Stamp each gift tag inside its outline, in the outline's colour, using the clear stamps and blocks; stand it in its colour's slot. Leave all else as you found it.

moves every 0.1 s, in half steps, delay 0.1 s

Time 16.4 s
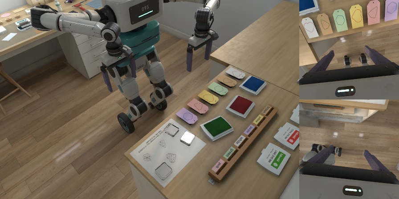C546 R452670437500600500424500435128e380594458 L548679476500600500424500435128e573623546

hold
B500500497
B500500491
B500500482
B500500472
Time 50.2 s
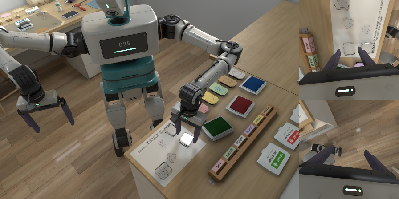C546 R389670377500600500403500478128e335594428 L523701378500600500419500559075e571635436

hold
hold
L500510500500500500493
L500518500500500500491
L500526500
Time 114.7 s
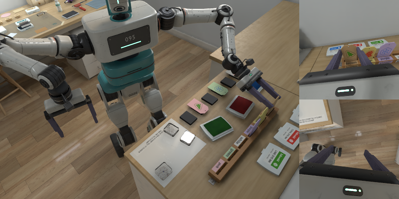C546 R414670374500600500411500455128e349594411 L624688408564538433428500431059e584637525

L500516500
L500510500
L500506500
hold
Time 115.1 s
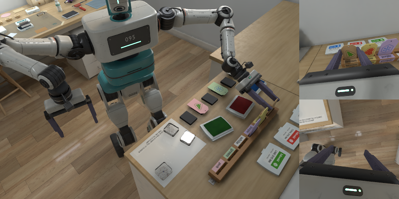C546 R414670374500600500411500455128e349594411 L624690408564538433428500431059e584638524

hold
L500500500500500500510
L500500500500500500506
hold
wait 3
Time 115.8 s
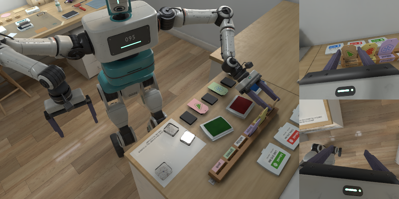C546 R414670374500600500411500455128e349594411 L624690408564538433428500431065e584638524

hold
hold
L494496506
L486492514
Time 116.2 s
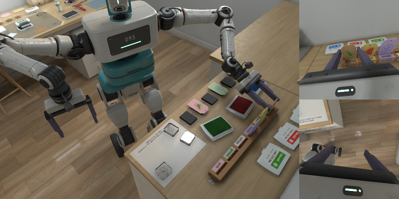C546 R414670374500600500411500455128e349594411 L624690408564538433428500431065e584638524

L475484527501500503500
L469482540503498503500
L468486552511498510500
L476496561521500518500
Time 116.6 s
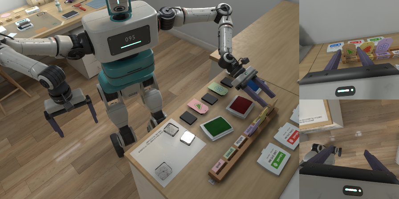C546 R414670374500600500411500455128e349594411 L618687415563541435428500430065e583635532

L487508572530500528500
L493520578538500537503
L496524583544500543500
L494526587549500547504
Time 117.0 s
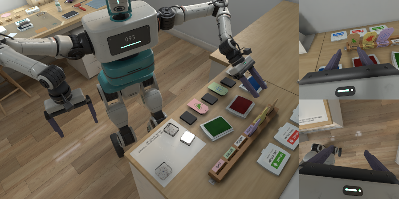C546 R414670374500600500411500455128e349594411 L615690434548573451429500430065e580631541

L493524591550500550500
L492522593550500550500
L492520595551500548500
L492516595551500548500
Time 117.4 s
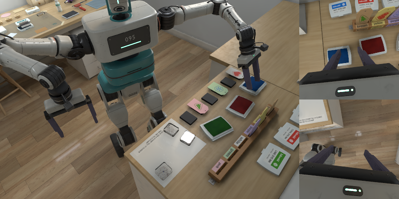C546 R414670374500600500411500455128e349594411 L614694451521595478428500431069e581630538

L491514597551500548500
Re500500500 L492512595551500546503e516500438
L493514585545500540500
L493516568535500532500
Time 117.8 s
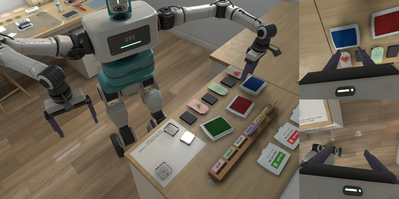C546 R414670374500600500411500455128e349594411 L612697471486598514428499431069e584630526

L492518546524500521500
L495516526512500508500
L498510512506500502500
hold
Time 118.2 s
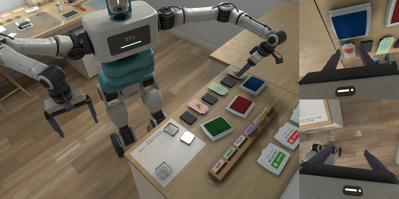C546 R414670374500600500411500455128e349594411 L610700480473592528428499431072e585632523

hold
hold
hold
hold
L497508501
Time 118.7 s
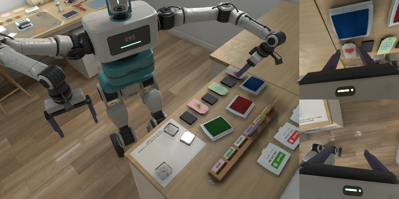C546 R414670374500600500411500455128e349594411 L610700480473592528428500431072e585632522

L496516505500500500497
L493522508
L493524508
L494522506
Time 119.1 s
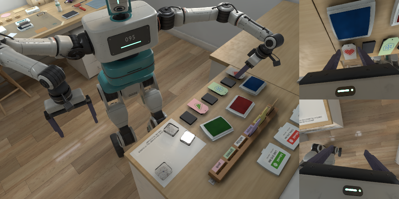C546 R414670374500600500411500455128e349594411 L609705482473592528428500431069e585633524

L496516505
hold
hold
L500500500500500500486
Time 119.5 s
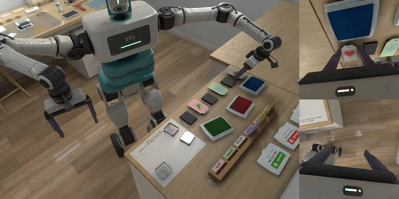C546 R414670374500600500411500455128e349594411 L609707482473592528428500431069e585633524

hold
hold
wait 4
L498500499500500500495
hold
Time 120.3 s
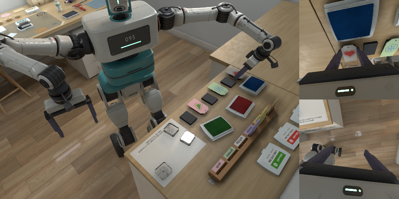C546 R414670374500600500411500455128e349594411 L608707482473592528428500431059e585633525

L500500500
hold
L500498500
L500490500
L499480496499500497500
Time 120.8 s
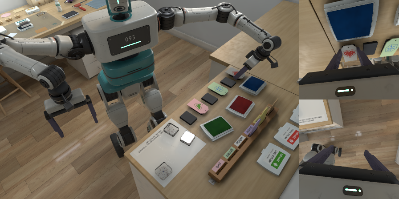C546 R414670374500600500411500455128e349594411 L608706482473592528428500431059e585633525

L497468480496500494500
L491458459491500490500
L484458426481500482500
L476464400473500475500
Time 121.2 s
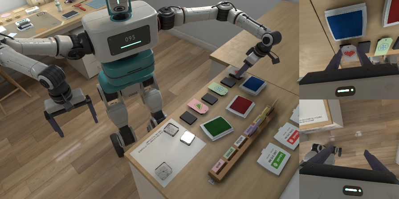C546 R414670374500600500411500455128e349594411 L606697470484597518428501431059e585631526

L472470384470500472500
L470472377468500471500e504490484
L467472373466500471500e506490479
L465472373465500468500e503494474
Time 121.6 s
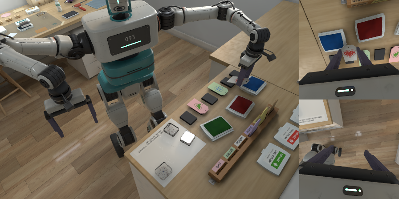C546 R414670374500600500411500455128e349594411 L599691443506600495428501431059e585629522

L462474374465500468500e504498465
L462474376465500468500e503498456
L461476378465500468500
L459476377465500466500
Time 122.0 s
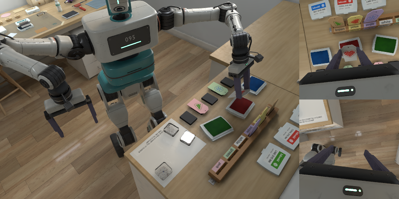C546 R414670374500600500411500455128e349594411 L592686419527592473428501431059e586629512

L457478376463500466500
L455480378463502468500
L454482379463502468500
L458486381463500466500e473520403
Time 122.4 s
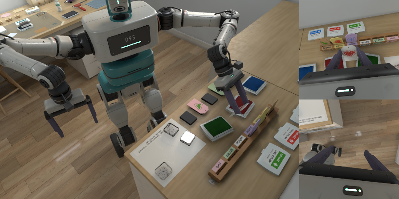C546 R414670374500600500411500455128e349594411 L581681389550569448428500431059e583632493

L471490390465500466500
L490494403468500470500
L511504427473500475500
L526510450480500480500
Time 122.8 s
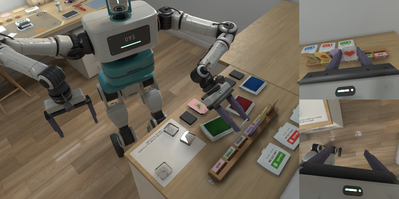C546 R414670374500600500411500455128e349594411 L578680371561547436428500431059e577639478

L525512473488500487500
L517512489494500494500
hold
hold
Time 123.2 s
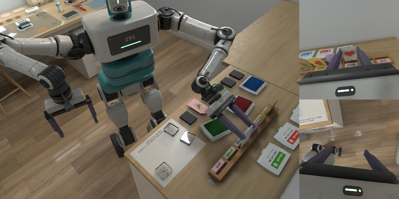C546 R414670374500600500411500455128e349594411 L582682368564539433428500431059e576642477

hold
L502500501
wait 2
L500510500505500504500e499492496
L500518500508500507500
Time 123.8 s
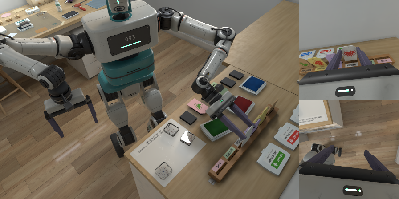C546 R414670374500600500411500455128e349594411 L582683368563541434428500431059e576641476

L500526500
L500530500
L500528500
L500516500
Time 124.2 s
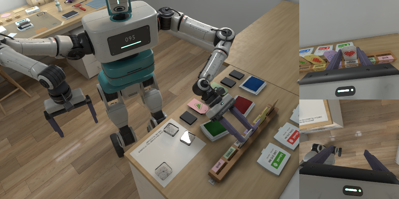C546 R414670374500600500411500455128e349594411 L582689368562543435428500431059e575643476

L500506500
hold
hold
L500500500500500500510
L500500500500500500506
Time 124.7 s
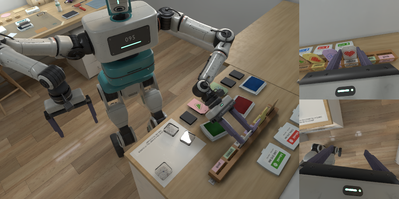C546 R414670374500600500411500455128e349594411 L582689368562543435428500431061e575643476

hold
hold
hold
hold
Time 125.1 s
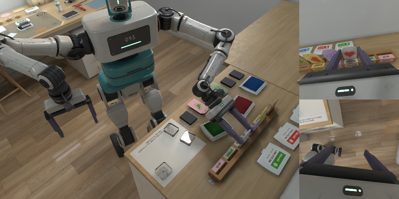C546 R414670374500600500411500455128e349594411 L582689368562543435428500431065e575644476

hold
hold
hold
L494496506
L486492514
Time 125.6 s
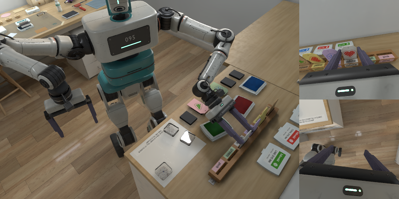C546 R414670374500600500411500455128e349594411 L582689368562543435428500431065e575643476

L478484526
L469478538503500503500e509484512
L472484554511500510500e515474522
L482494568519498518500
